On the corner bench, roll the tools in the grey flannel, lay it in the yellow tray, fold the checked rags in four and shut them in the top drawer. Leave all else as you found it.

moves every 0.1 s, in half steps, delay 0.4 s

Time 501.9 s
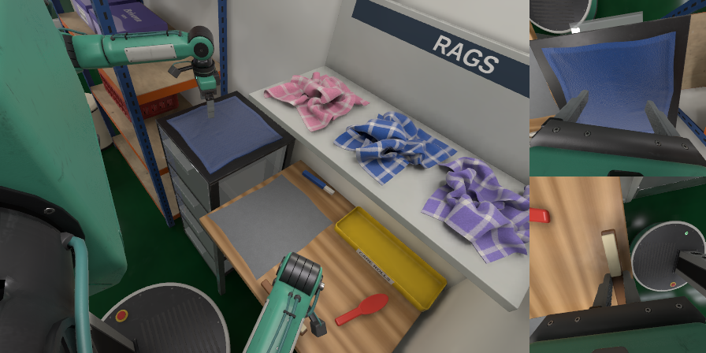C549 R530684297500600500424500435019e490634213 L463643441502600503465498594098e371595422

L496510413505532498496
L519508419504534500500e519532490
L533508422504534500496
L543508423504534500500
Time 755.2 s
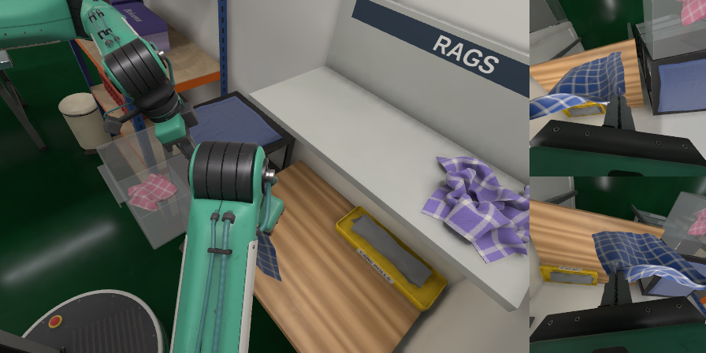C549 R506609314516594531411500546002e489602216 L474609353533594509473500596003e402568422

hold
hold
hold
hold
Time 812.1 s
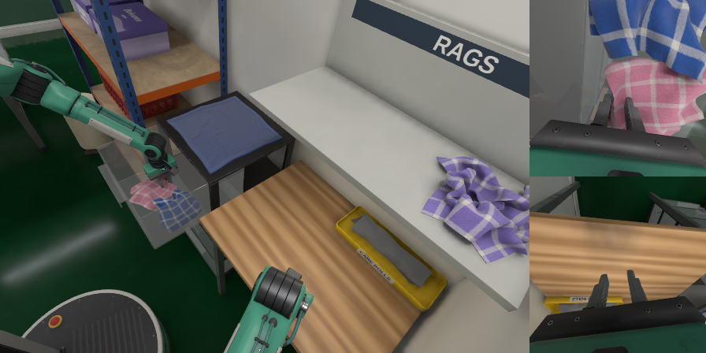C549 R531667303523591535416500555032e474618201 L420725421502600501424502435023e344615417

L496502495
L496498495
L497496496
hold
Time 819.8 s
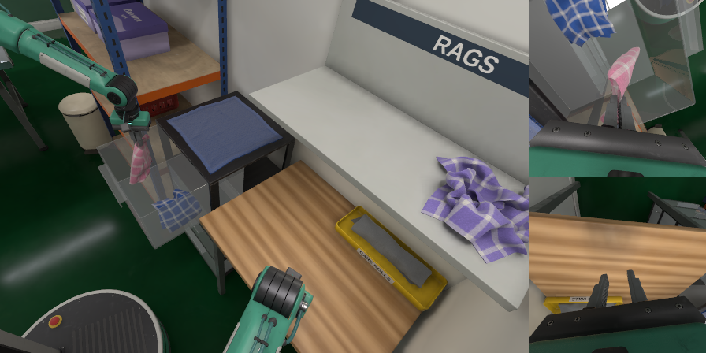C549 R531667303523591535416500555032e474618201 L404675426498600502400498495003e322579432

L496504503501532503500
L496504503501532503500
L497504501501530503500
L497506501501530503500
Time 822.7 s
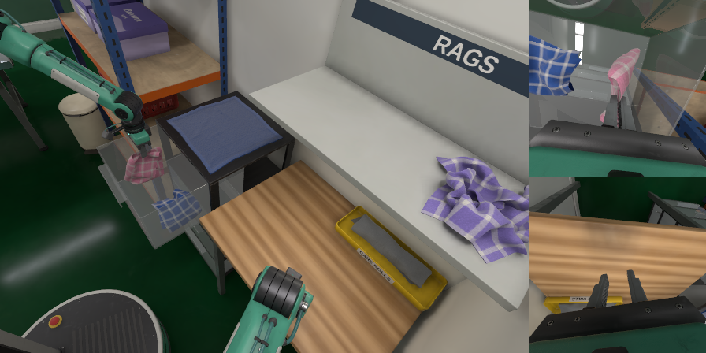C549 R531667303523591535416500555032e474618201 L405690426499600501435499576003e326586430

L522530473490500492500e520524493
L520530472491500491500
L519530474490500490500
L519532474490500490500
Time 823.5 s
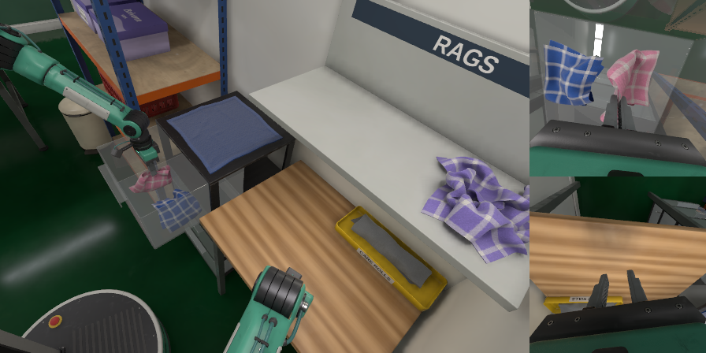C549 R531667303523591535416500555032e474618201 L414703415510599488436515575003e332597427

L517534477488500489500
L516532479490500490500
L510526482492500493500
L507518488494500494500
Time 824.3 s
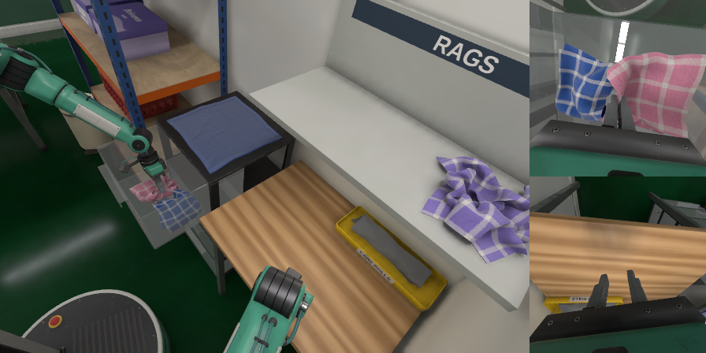C549 R531667303523591535416500555032e474618201 L422718407523593473439536571003e336608421

hold
hold
L499498497506500506500
L500500496512500511500
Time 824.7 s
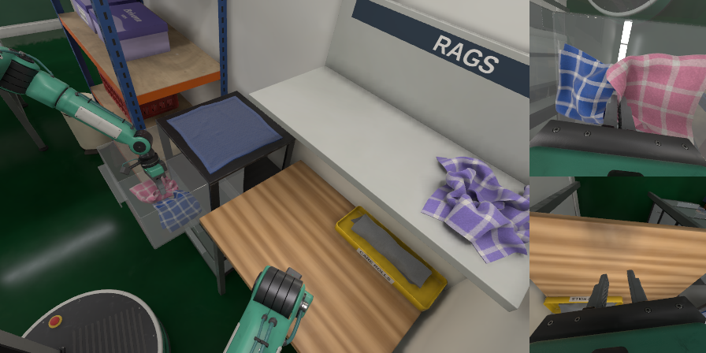C549 R531667303523591535416500555032e474618201 L423719406524593472440537570003e336610420

L504502493520500518500
L502504492525500521500
L504502493527500522500
L503502495527500522500
L505500496527500522500
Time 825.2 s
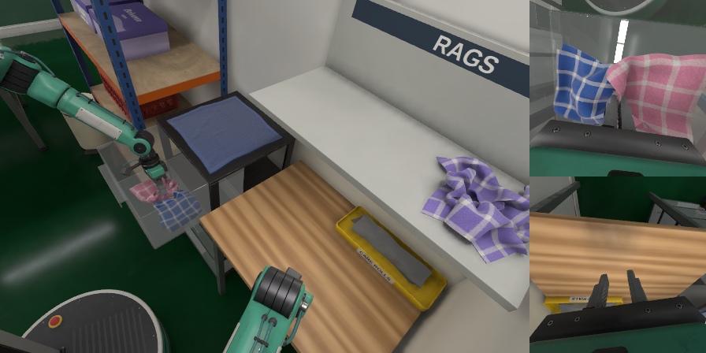C549 R531667303523591535416500555032e474618201 L423719406522594474439534571003e338610420

L503500495526500523500e551516489
L503500495526500523500
L504500493526500523500
L501498494522500519500
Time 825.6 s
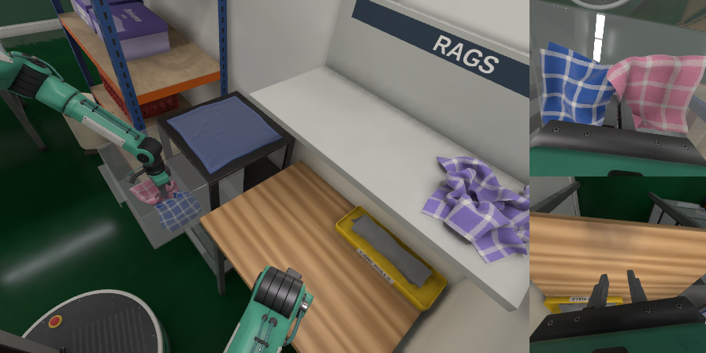C549 R531667303523591535416500555032e474618201 L424720405506600493435509575003e345612419

L502496496514500512515
L499498497508500507500
hold
hold
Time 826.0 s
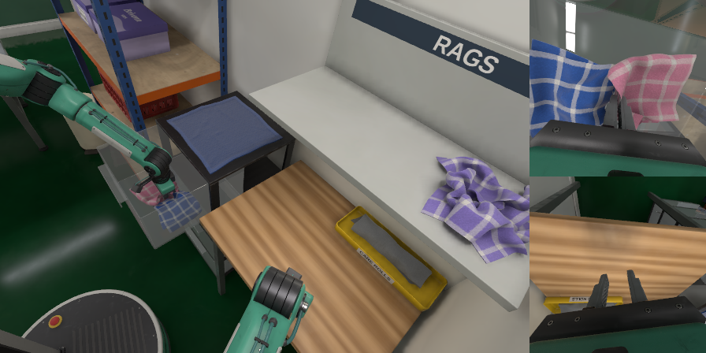C549 R531667303523591535416500555032e474618201 L424721404490599512435485575003e354616416

L501498498500500500508
L502494496
L504490493
L508480489
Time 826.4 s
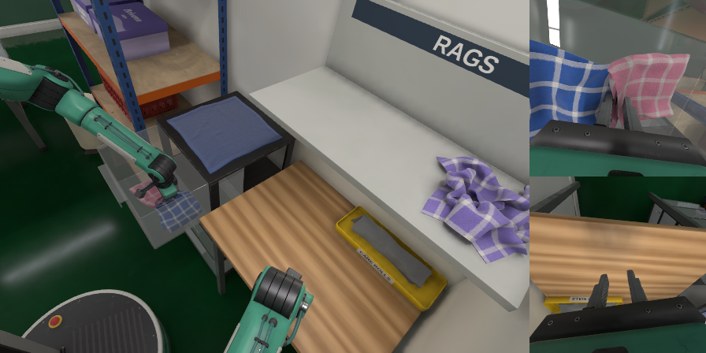C549 R531667303523591535416500555032e474618201 L425721403484597518437475573018e358617414

L513472484499500497500
L513460484496500495500
L507450488490500492503
L503442495486500488500
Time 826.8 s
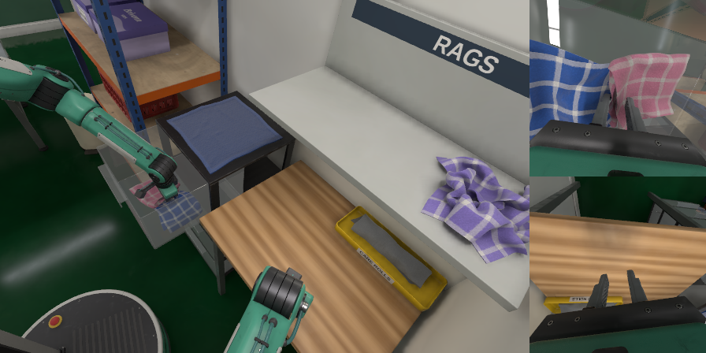C549 R531667303523591535416500555032e474618201 L425720402484597518437475573026e358617415

L495442502483500486500
L492442507483500486500
L487442511484500487500e459454530
L485444515486500488500e460454528
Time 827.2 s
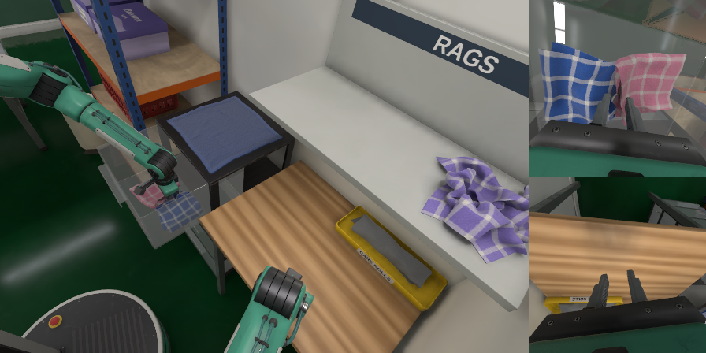C549 R531668303523591535416500555032e474618201 L428712400487598515436480574030e357615417

L483444518488500489503e459454525
L483446518488500489500
L483446518489500492500
L483456514490500492500
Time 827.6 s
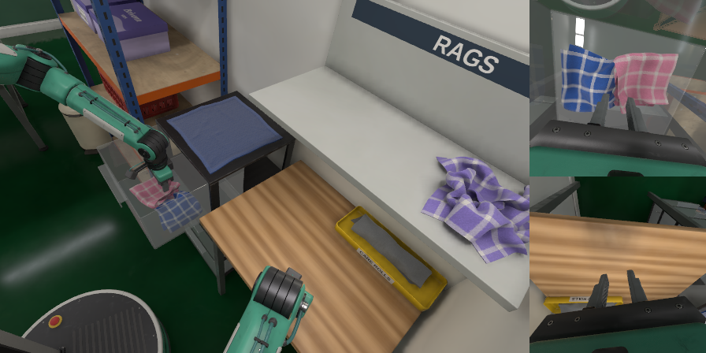C549 R531667303523591535416500555032e474618201 L427700401497600504435495576029e347606423

L488468509494500494500
L494484503496500498500
L500494500498500499500
hold
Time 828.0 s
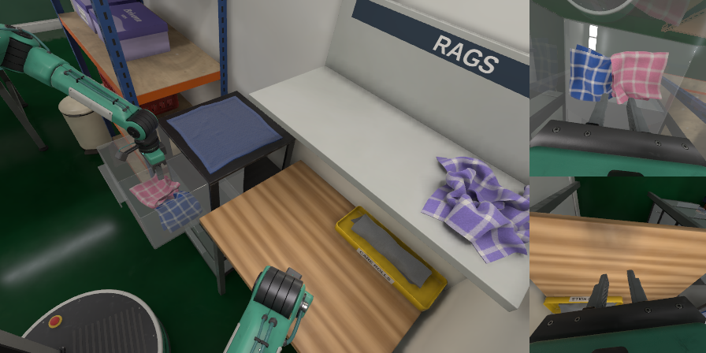C549 R531667303523591535416500555032e474618201 L423689405504600495435506576032e338597428

hold
R498476499503500499500 L497476494
R498454504 L495452488
R499430506 L495426484
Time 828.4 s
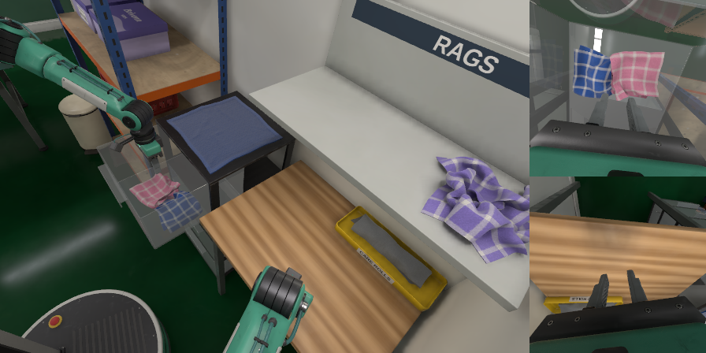C549 R531667303523591535416500555032e474618201 L422685406507599492435510575032e335593429

R499418506500502500500 L494414481
R501410507 L495406479
R500412509 L498406478
R498412508501500498500 L508410477503502499500
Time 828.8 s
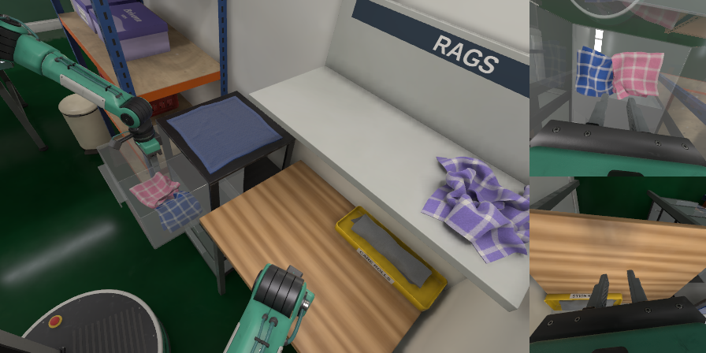C549 R531663304523590536416500555032e475617201 L422680406507599492435511575032e334591430

R498412508 L519414474504504497500
R501410507502502501500 L532420470506506497500
R501410507502502501500 L542422468508508498500e552506505
R498412508 L550426466509510496500
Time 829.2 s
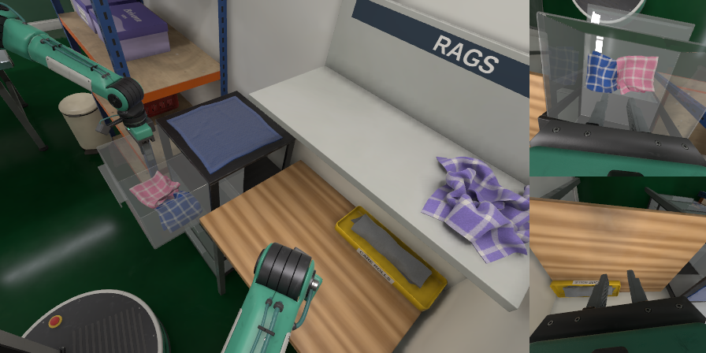C549 R531646305524590536417500556032e480612202 L421662402507599492435510575032e331584432

R498412508501500498500 L550424466510510494500
R500410509 L550426466510510494500
R498410508501502498500 L549424468509510496500
R498412508 L550424466509508496500
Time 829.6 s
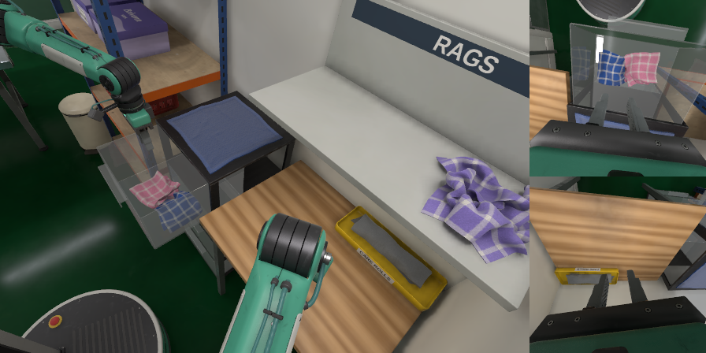C549 R531630307524590536417500556032e484606205 L426647397509600496438509578032e337583433

R501414507 L550424466510508494500
R511416506502502501500 L552426467510510494500
R521424503 L553426470510510494500
R537436500499500502500 L557430474508510493500
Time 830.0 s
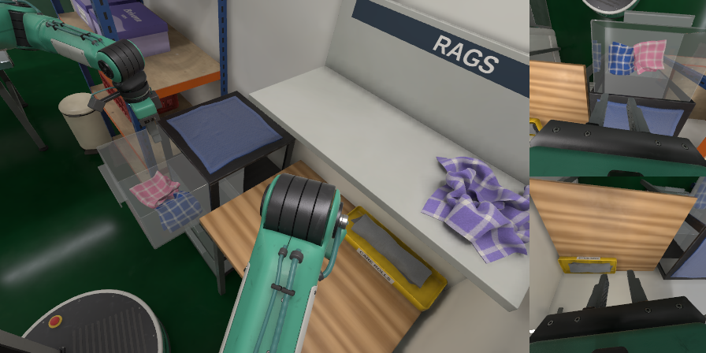C549 R531609310526589537418500557032e490599210 L438630389513599503445505583032e350585433

R552444497497500501500 L563432477507510492500e577464492
R565450494496502503500 L569434483505512491500e571444495
R572456494496502503500 L572434489505512491500
R576462494496502503500 L572438489503512490500
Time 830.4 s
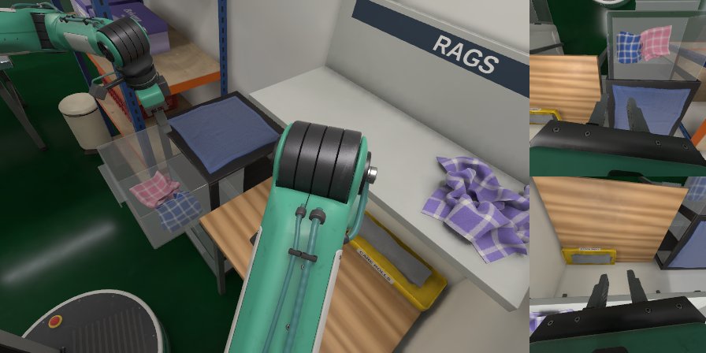C549 R533594311526589537418500558032e494591215 L448616384516598508450502586032e368584432

R578470495497502501500 L572438489503512490500
R579482497496506503500 L572436489503512490500
R581492498494510503500 L574436490503512490500
R583500502494510503500 L574438490503512490500
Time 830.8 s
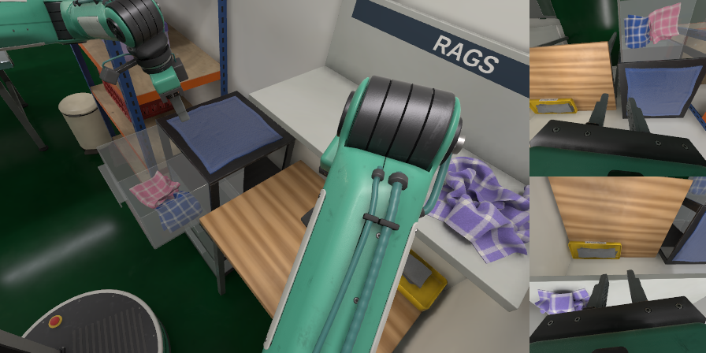C549 R547582311524591534419499558032e498582221 L464601380523597511458500591032e383576430

R580504503495510502500 L569440490505512491500
R564506501495508502500 L555450491504510493500
R543504501496506500500 L538464493501506494500
R521502500 L517480498500504496500
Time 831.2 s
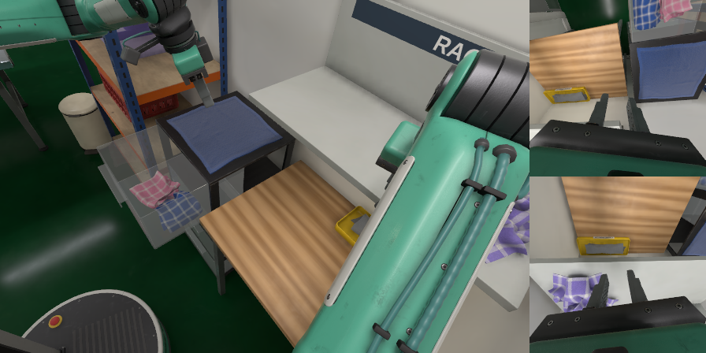C549 R564578310523592531421499561032e501572229 L479588378530595511466500594032e395570426

hold
L496496498501500498500
R496498498 L496498498
hold
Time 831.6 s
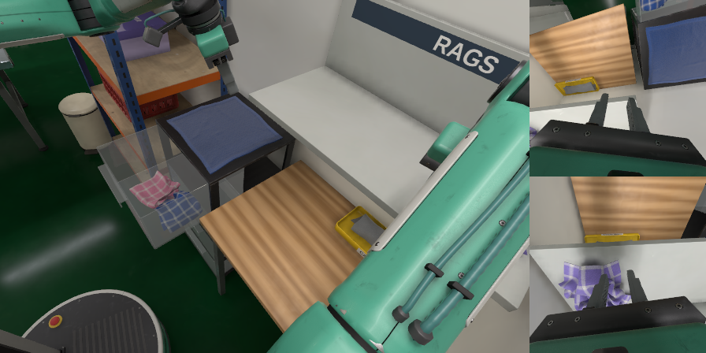C549 R577579311522594526424499565032e501563239 L491579376534593510472500596032e404565421

hold
hold
R497500496 L497500501
hold
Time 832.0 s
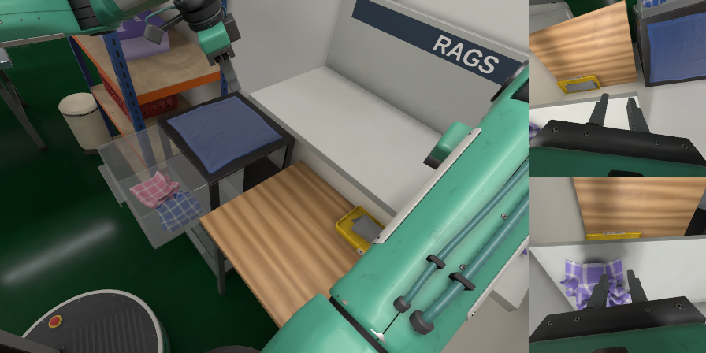C549 R579579311523594526425500566032e501563240 L492577376536593510473500596032e404565421

R496498498
hold
hold
R502504501500500500496
R506512506499500502493
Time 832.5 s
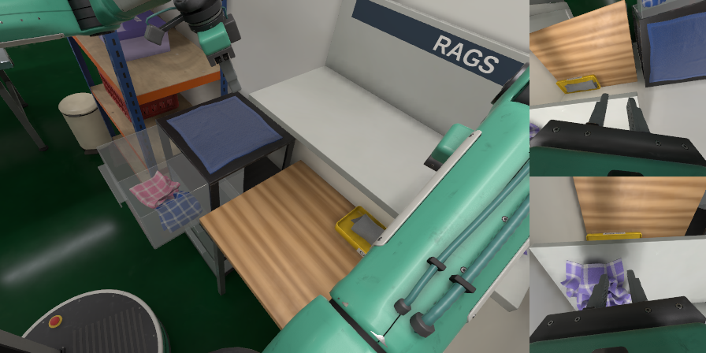C549 R579580311523594525425500566032e501563239 L492577376536593510473500596032e404565421

R511520508499500502493
R512524511499500502493
R515526510497500501493
R512528511497500501494
R511528508
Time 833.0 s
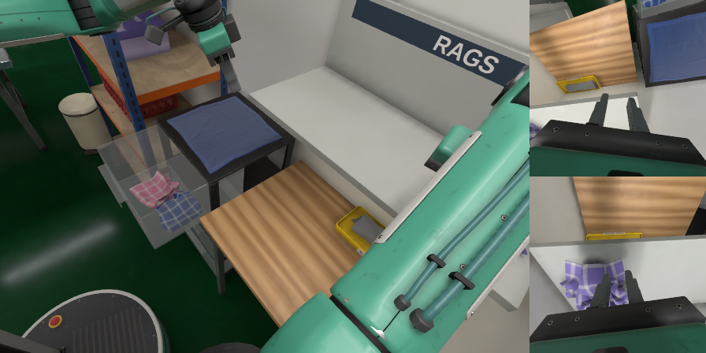C549 R580581311522594525425500566025e501563241 L492577376536593510473500596032e404565421

R506530506499500502500
R504524500
R502516501
R498508499
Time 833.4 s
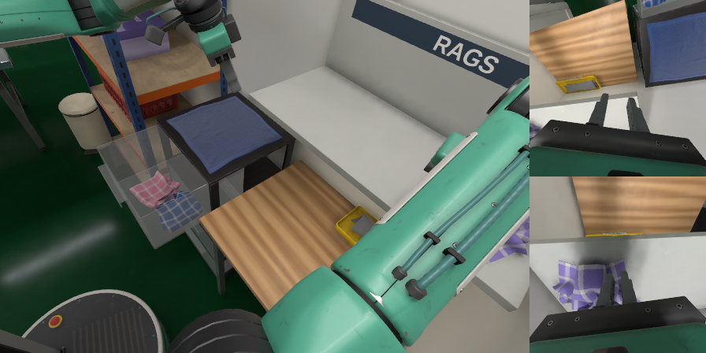C549 R584587314521595524425500566012e500561247 L492577376536593510473500596032e404565421

hold
hold
hold
R487502507
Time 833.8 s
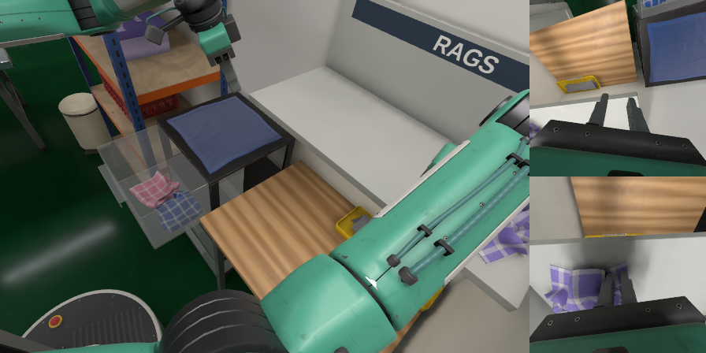C549 R586592315520595523425500566012e499561250 L492577376536593510473500596032e404565421

R477502517
R468502530
R462502536e495510513
R457502541500500500500e496508511
R457502541
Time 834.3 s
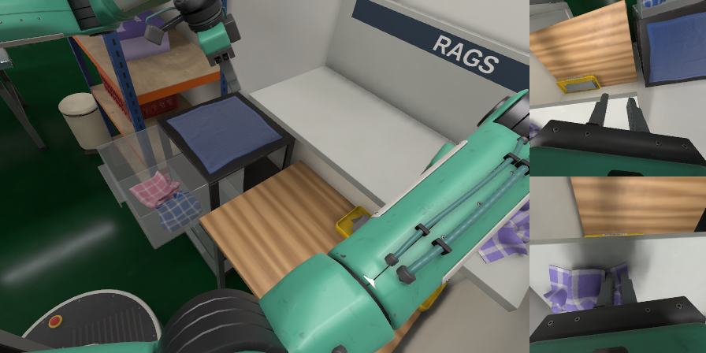C549 R585592316520595523425500566012e499561250 L492577376536593510473500596032e404565421

R457502541
R458502539
R460502540
R459502541
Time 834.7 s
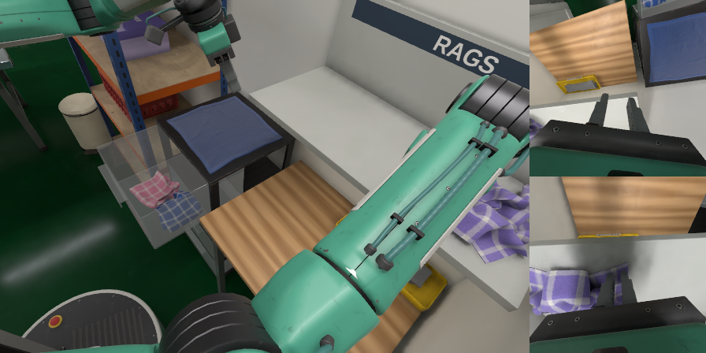C549 R579592323521595523425500566012e499564250 L492577376536593510473500596032e404565421

R457502541
R457502541
R457502541
R460502540
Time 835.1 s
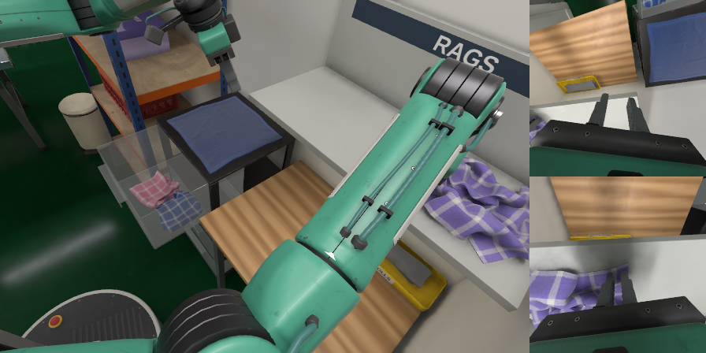C549 R571592331521595523425500566012e498567253 L492577376536593510473500596032e404565421

R468502530
R477502522
R485502510
hold
